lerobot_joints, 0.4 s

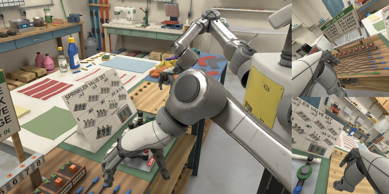R joints 96 103 -98 142 -120 85 -68, 409 -401 1035, 5 0 -100, 66 -75 4, 30, tips 13 18 134, 16 83 136, 7 47 80, -11 44 72. L joints 56 86 -32 133 75 -83 61, 560 333 1179, 0 0 -100, -100 0 0, 104, tips 9 10 133, 25 -112 135, 7 -113 135, -11 -113 131. Torso joints 736. Base. Camera 560 716 1567, -4 -89 -46, -100 4 1
{"right_j1.pos": 96.2, "right_j2.pos": 102.6, "right_j3.pos": -98.3, "right_j4.pos": 142.5, "right_j5.pos": -120.4, "right_j6.pos": 84.6, "right_j7.pos": -67.7, "right_grip.pos": 29, "right_thumb_x.pos": 13.3, "right_thumb_y.pos": 18.4, "right_thumb_z.pos": 134.4, "right_index_x.pos": 16.4, "right_index_y.pos": 83.3, "right_index_z.pos": 135.6, "right_middle_x.pos": 6.6, "right_middle_y.pos": 46.7, "right_middle_z.pos": 79.9, "right_ring_x.pos": -10.7, "right_ring_y.pos": 43.9, "right_ring_z.pos": 71.6, "left_j1.pos": 55.9, "left_j2.pos": 86.3, "left_j3.pos": -32.2, "left_j4.pos": 133.0, "left_j5.pos": 75.0, "left_j6.pos": -83.5, "left_j7.pos": 61.4, "left_grip.pos": 100, "left_thumb_x.pos": 8.8, "left_thumb_y.pos": 9.9, "left_thumb_z.pos": 133.1, "left_index_x.pos": 24.9, "left_index_y.pos": -112.5, "left_index_z.pos": 134.8, "left_middle_x.pos": 6.5, "left_middle_y.pos": -112.6, "left_middle_z.pos": 135.3, "left_ring_x.pos": -11.3, "left_ring_y.pos": -113.2, "left_ring_z.pos": 131.3, "t1.pos": 735.5, "forward.pos": 0.0, "left.pos": 0.0, "turn_left.pos": 0.0}

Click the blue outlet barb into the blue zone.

{"done": true}
